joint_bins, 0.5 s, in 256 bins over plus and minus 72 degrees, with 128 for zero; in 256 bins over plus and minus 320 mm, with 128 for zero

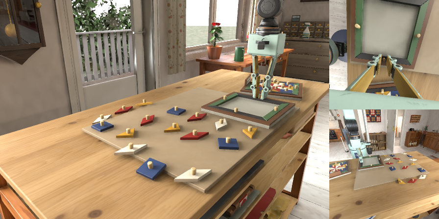R joints -10 28 136 0 16 -81, 541 87 886, 0 0 -100, 100 0 0, 21. Torso joints 84. Camera 152 1123 1198, 63 -70 -35, -75 -67 -2

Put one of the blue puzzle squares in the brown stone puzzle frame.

123 123 120 128 141 133 81 128
